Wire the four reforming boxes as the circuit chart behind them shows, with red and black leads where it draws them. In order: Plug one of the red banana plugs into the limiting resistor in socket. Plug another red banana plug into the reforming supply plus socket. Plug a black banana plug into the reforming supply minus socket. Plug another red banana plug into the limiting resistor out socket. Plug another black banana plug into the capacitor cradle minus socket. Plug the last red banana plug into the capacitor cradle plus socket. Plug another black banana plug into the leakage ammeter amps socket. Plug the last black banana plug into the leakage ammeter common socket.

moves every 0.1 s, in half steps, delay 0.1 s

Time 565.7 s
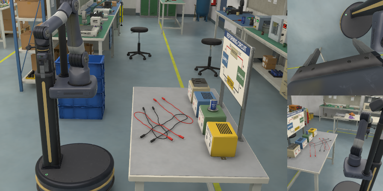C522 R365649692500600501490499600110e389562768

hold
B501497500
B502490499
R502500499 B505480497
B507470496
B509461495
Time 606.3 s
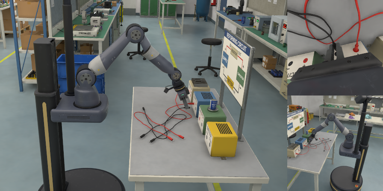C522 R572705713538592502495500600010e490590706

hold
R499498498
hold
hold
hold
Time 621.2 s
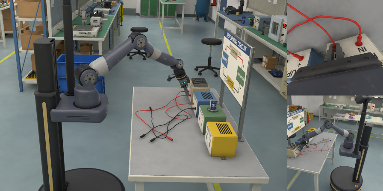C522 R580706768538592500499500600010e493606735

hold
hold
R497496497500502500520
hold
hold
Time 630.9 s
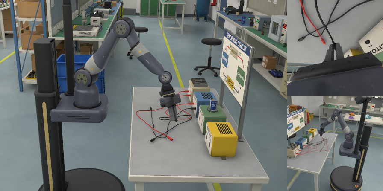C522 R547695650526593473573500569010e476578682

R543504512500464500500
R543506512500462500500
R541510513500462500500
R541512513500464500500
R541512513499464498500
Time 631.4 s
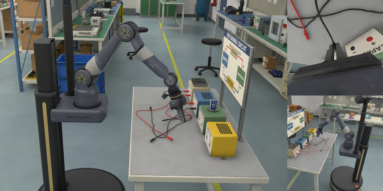C522 R559698653533593484545500590010e481583681

R539514514499462498500
R536518513500462500500
R534520511500464500500
R529520509500470500500
R522516507500476500500
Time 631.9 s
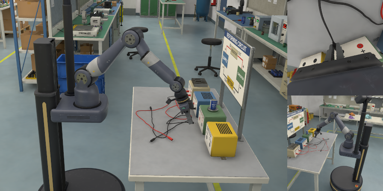C522 R570703657537593496512500599010e488590678

R513512506500482500500
R508506504499488498500
R503502501
hold
hold
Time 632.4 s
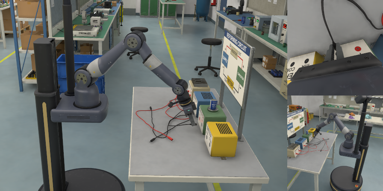C522 R573706658537593500499500600010e491594677

hold
hold
hold
R496498499501500502500
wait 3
R509498501
R519496500
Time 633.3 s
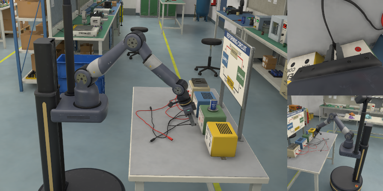C522 R573706658537593500499500600010e491594677

R519498500
R515498499
R509498501
R509498501
R506498500
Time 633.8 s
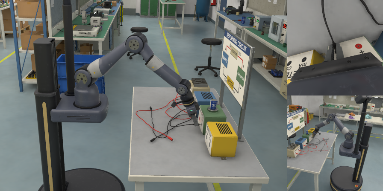C522 R578705658537593500499500600010e493597677

R506498500
hold
hold
hold
R508498499
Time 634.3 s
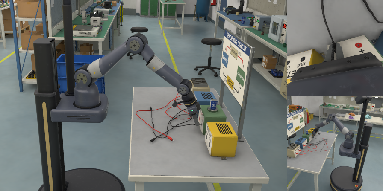C522 R579705658536593500500500600010e494598677

R515498499
R519498500
R523498500
R522498501
R520498502
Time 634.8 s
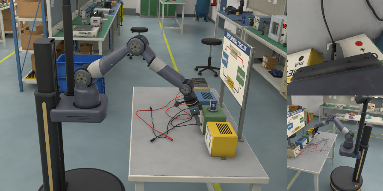C522 R581705658535594500499500600010e495600677

hold
R521498499
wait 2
R511498500
R504498501
R500498500
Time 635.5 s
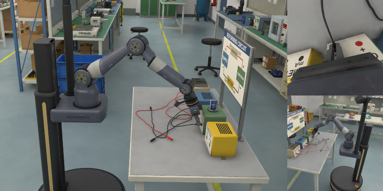C522 R581705658535594500499500600010e495600677

R498498501
hold
R498496501
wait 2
R496496501500498500520
hold
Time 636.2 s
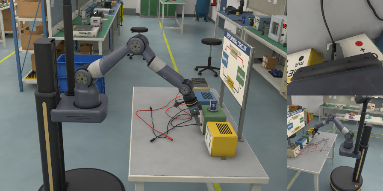C522 R581706658536593500500500600010e495599677

hold
R497500499
hold
hold
R498498501
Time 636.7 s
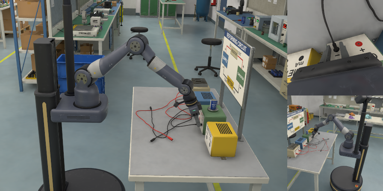C522 R581705658536593500499500600030e495599677

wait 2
R487482500
R476464498500502500500
R466456493499512498500
R460460489500524500500
R453464483500530500500
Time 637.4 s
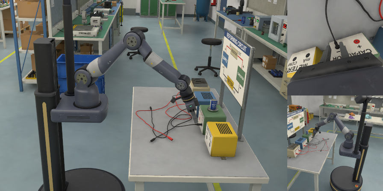C522 R575698657537593498505500600030e490593678

R448470474500534500500
R442478470500536500500
R444490467500536500500
R443498465500536500500
R443504465500536500500
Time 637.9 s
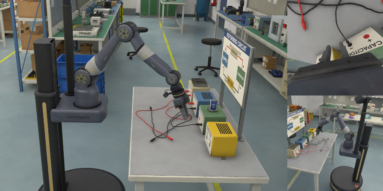C522 R560693649534593486538500593030e481583679

R445510464500534500500
R447516466500534500500
R448526467500536500500
R451530471500536500500
R457532475500532500500
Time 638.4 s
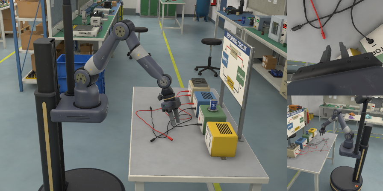C522 R545698639527593475569500573030e477580676

R467528478500526500500
R478520485498518501500
R484514491498512501500
R490508497500506500500
hold
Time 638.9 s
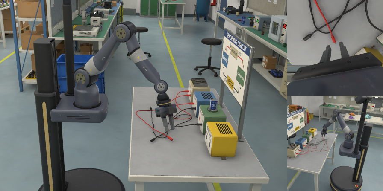C522 R539704636522593470579500561030e478582674

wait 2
R501510497500502500500
R504524492
R505536490
R503540490
R500534494
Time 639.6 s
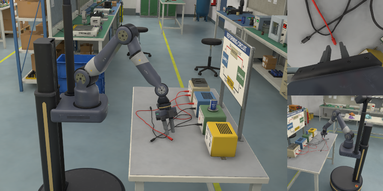C522 R540710634522593470580500560030e483587671

R499522498
R497514499
R500508500
hold
R498500501
